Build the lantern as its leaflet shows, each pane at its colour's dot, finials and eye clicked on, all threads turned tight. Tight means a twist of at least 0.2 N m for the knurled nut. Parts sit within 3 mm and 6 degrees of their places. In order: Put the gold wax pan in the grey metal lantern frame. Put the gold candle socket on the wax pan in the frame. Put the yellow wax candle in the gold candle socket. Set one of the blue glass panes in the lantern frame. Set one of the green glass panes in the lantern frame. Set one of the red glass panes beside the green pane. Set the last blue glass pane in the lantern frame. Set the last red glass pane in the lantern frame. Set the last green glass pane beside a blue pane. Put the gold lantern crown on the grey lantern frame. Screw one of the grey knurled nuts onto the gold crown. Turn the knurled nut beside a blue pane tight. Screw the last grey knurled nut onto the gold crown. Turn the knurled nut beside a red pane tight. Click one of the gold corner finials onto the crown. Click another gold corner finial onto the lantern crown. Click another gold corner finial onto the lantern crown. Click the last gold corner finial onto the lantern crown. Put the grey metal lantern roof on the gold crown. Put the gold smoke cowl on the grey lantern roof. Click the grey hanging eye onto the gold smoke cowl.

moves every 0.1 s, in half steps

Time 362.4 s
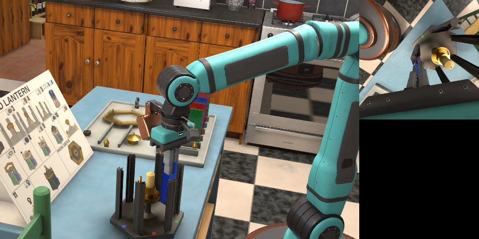C524 R505653513500600500430500429010

hold
hold
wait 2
R501480501
R501458501
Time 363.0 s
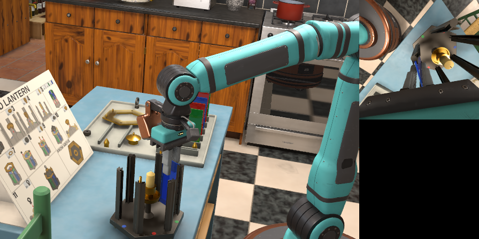C524 R505652513500600500430500429015

R501428501
R501408504500500500512
R506396523500496500500
R510396547500492500500
